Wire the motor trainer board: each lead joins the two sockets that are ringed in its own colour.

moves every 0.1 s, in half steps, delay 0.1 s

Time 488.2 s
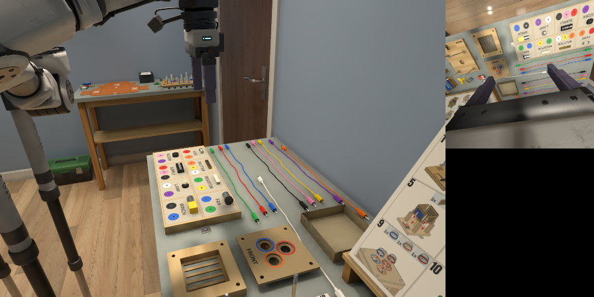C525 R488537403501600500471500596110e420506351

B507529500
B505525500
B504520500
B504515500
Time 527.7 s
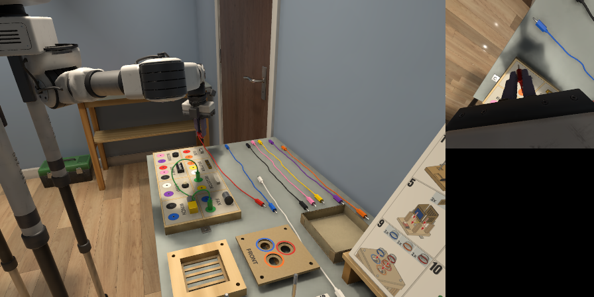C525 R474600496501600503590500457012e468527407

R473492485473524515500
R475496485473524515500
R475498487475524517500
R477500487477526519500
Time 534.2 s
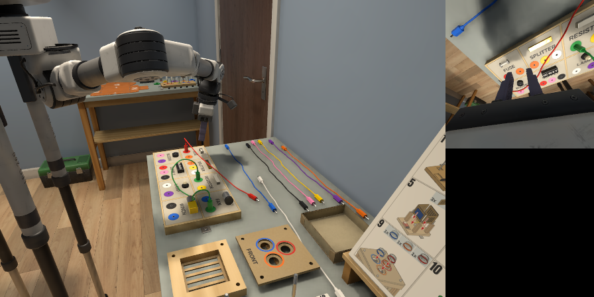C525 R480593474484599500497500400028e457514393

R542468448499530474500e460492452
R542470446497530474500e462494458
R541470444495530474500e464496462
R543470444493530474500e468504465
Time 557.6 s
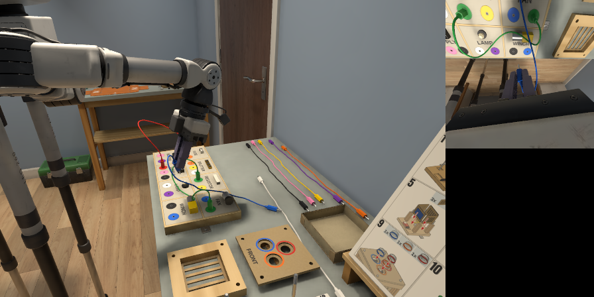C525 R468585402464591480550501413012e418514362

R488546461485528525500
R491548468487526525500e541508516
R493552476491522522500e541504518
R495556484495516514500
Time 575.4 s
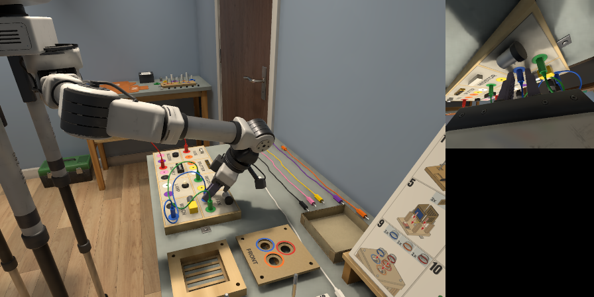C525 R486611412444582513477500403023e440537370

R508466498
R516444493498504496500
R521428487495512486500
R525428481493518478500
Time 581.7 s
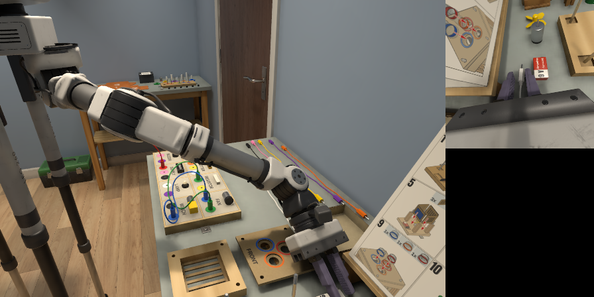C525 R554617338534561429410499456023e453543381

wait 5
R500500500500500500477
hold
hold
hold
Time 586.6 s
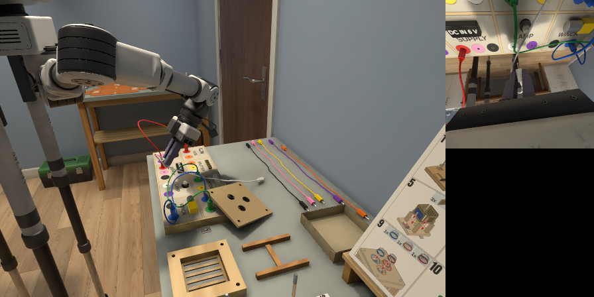C525 R454597430447579468552500415010e444517377

R498532502
R500518502
R500510500
hold
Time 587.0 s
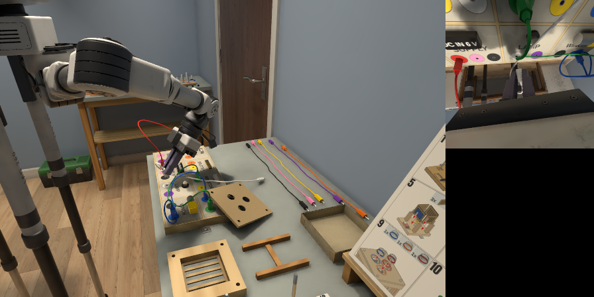C525 R454603430447578467553501415010e446520378

hold
hold
R502478502502498498500
R504456506504494496500
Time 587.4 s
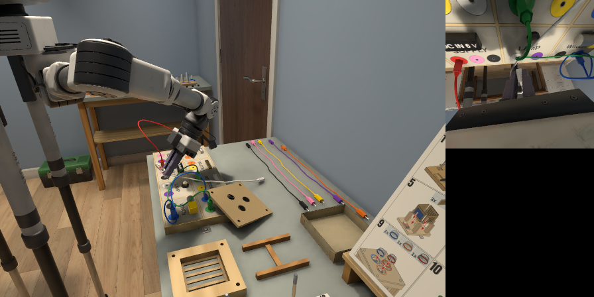C525 R454603430447578467553501415010e446519378

R511440516508484490500
R515438525511474485500
R524438535513470483500
R528442545515468485500
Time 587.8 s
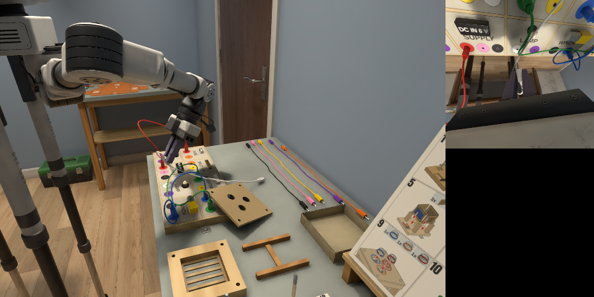C525 R456591434459584466565501424010e443510378

R535450556515468485500
R541458566515468485500
R545466574517470487500
R548474580520470489500
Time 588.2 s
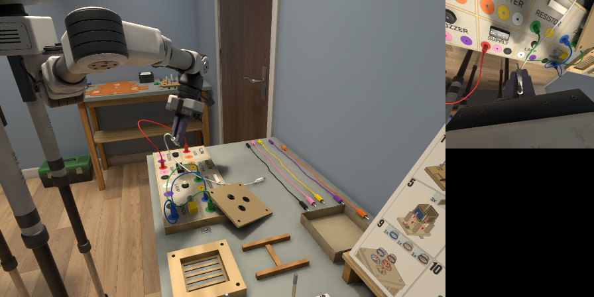C525 R464581446476592468580500441010e447507384

R552484584520470489500
R554490588520468489500
R554500592522468491500
R552508592522468493500
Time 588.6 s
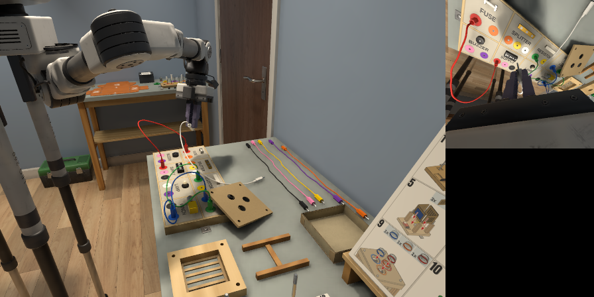C525 R474578464489597477592501460010e456510393

R552520588522470493500
R550528586522470493500
R548536582522470495500
R544542576522468497500
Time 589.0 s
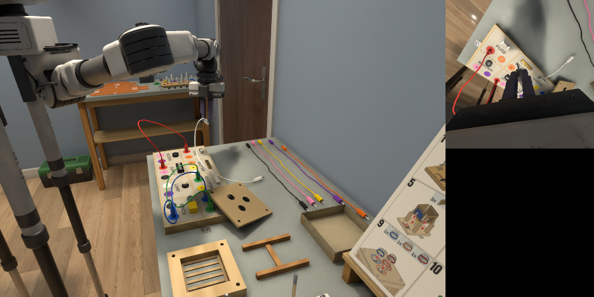C525 R485582482497600491598501482010e464518402

R539552566524468497500
R533558559524468499500
R526564551524470501500
R522568543522470503500
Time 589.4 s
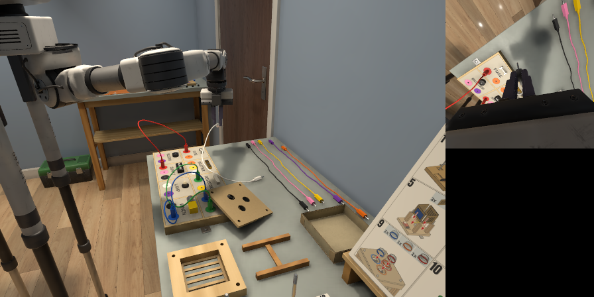C525 R493592496498600507600501505010e468530406

R518572533522468503500
R511572524522470503500
R505572514516478503500
R502564508508488502500e498552502
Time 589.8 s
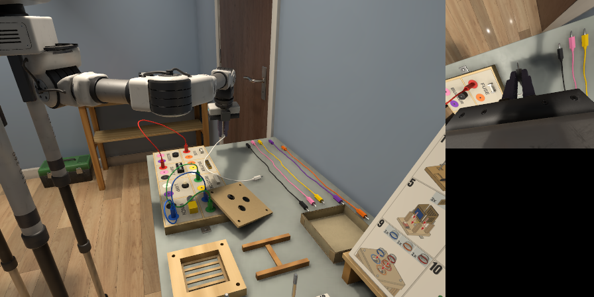C525 R496607502493598521596501526010e469544406

R502550504
R500532502
R500518500
hold
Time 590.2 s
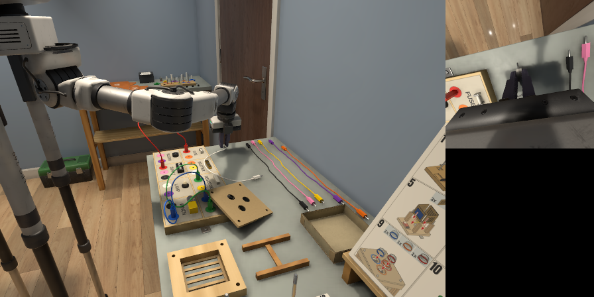C525 R497616503492597523596501530010e468549407

R500504500
hold
hold
hold
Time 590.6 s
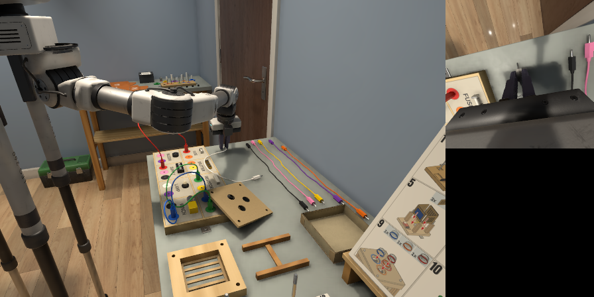C525 R497617503492597523596501529010e468549407

R500502500
R500506500
R500510500
R500512500
R500500500
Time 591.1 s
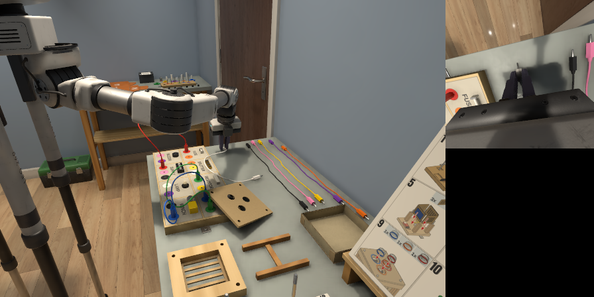C525 R497617503492597523596501529010e468550407

hold
hold
hold
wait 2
R500500500502500500517
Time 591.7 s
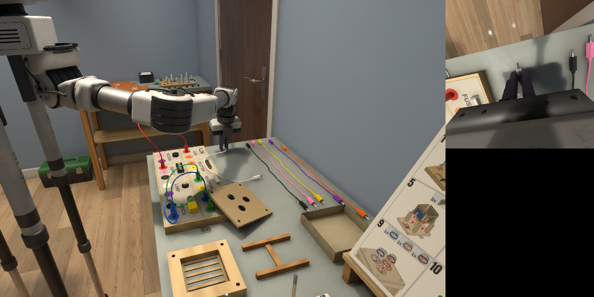C525 R497617503492597522596501529010e468550407

hold
R500500500500500500500
hold
hold
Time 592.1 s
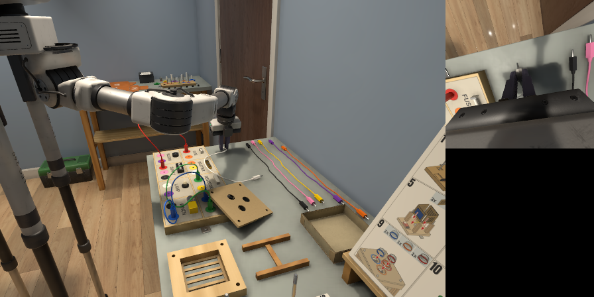C525 R497617503492597523596501529026e468550407

hold
R500490500
R502468498
R502442490
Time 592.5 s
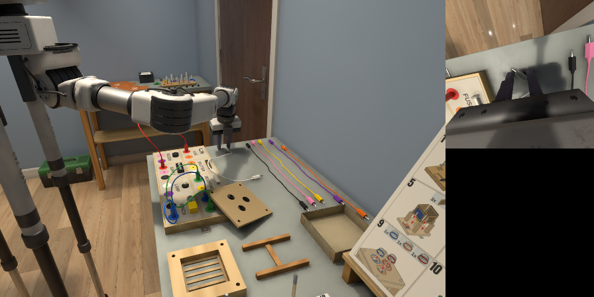C525 R497615503492597523596501529027e468548406

R501418476
R500406462502500498500
R500406446504500494500
R501414434507498488500
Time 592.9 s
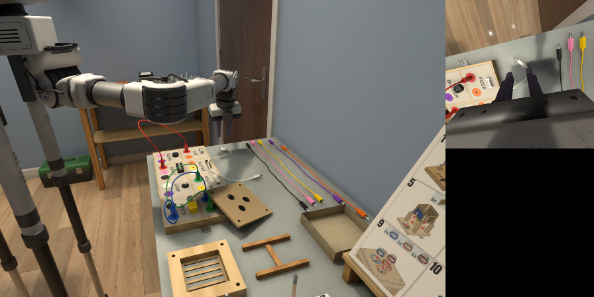C525 R497597496495597524596498529027e465539398

R501422424509498486500
R500432416509498486500
R498440410509498486500
R498448406509498486500
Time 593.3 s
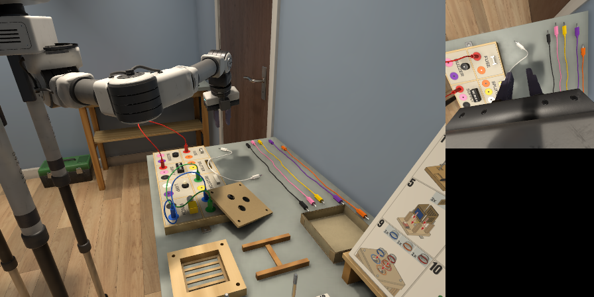C525 R496582479505595531594485530027e452534381

R498454402509498486500e416510422
R497460400507498486500e415518430
R497466398507498486500e409522434
R497472396507498486500
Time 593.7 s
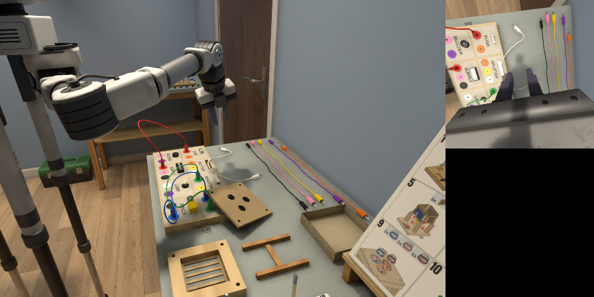C525 R495573458515592536591473530027e434537366

R497476396509498486500
R497482394509498486500
R497486394509498486500
R497490392507498486500
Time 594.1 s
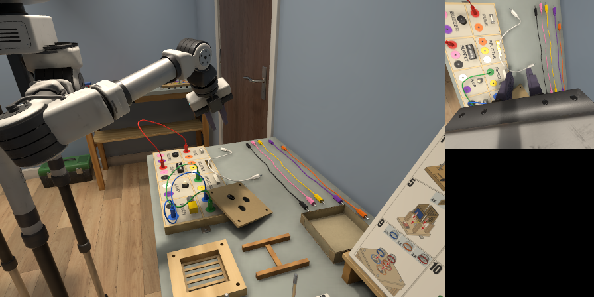C525 R495569436524587543587461529027e414544356

R497496394507498486500
R497502394509498486500
R497508394509498484500
R497514394509498484500
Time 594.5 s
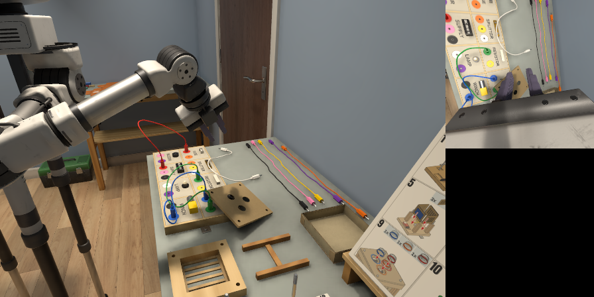C525 R494569413533581548582450528027e397554354

R499520396511498481500
R499530400511498481500
R500540404513498479500
R502552412513496477500
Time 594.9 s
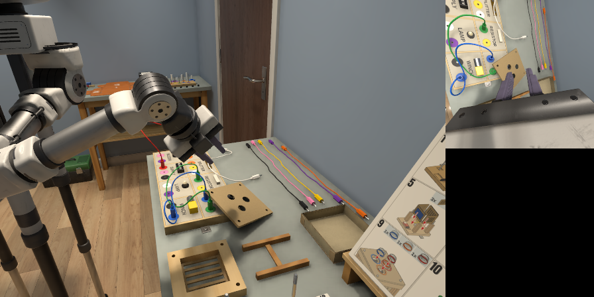C525 R494574392543571555574437524027e385567356

R505566426515496473500
R508580446515496471500
R509592472515498475500e493610558
R510594496511498481500e503602562
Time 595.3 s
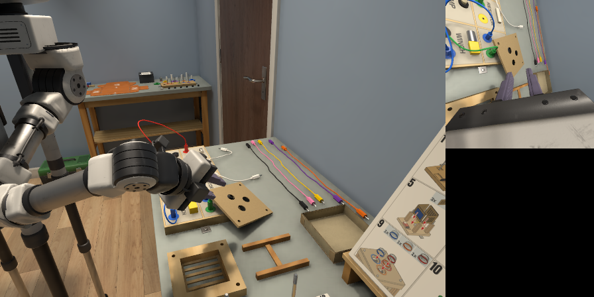C525 R495590380554555563559422518027e381587365

R511582516e504572548
R509562522
R505540522
R503522516
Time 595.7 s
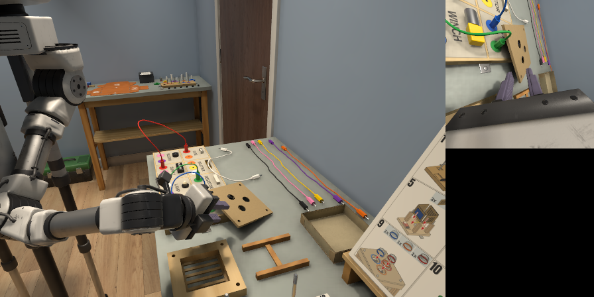C525 R497604383556552565556419516027e381598373

R502512510500500500500
hold
R500502500
hold
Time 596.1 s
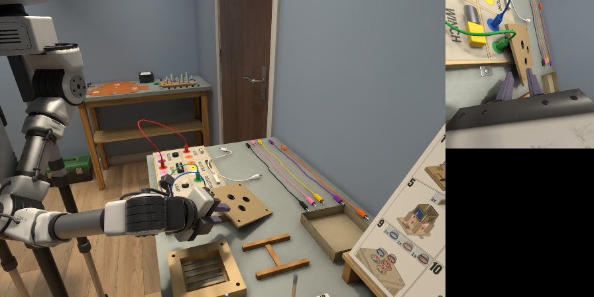C525 R497606384556552565556419516027e381599373

hold
R504504506
R508508510
R515512517
R517514519
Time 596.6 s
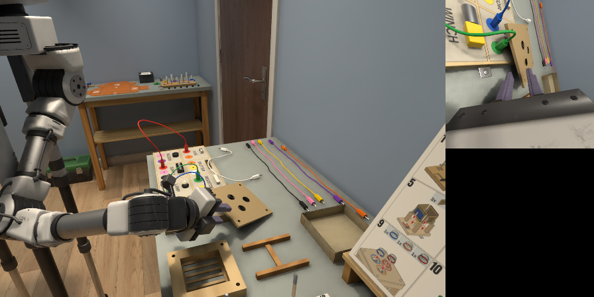C525 R499607386556552565556419516027e382599374

R515514519
R513512515
R508508510
R506506506
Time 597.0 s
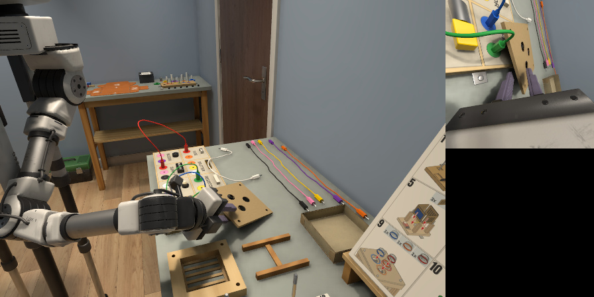C525 R501609389556552565556419516027e384600375

hold
R502502502
R500500502
hold
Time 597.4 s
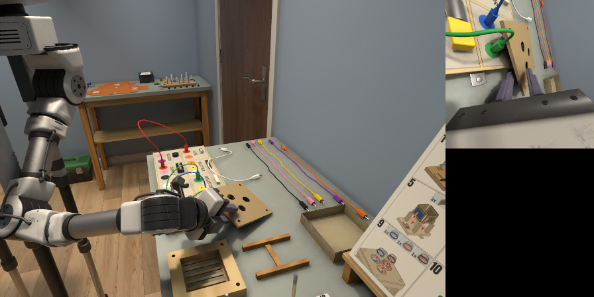C525 R502610390556552565556419516027e384600375

hold
hold
R500500500500500500497
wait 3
R500500500500500500497
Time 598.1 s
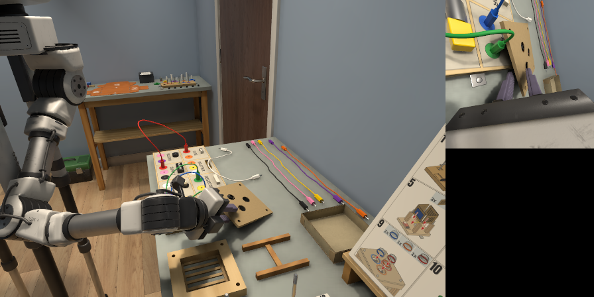C525 R502610390556552565556419516024e384601375

hold
R500500500500500500497
hold
R500500500500500500497
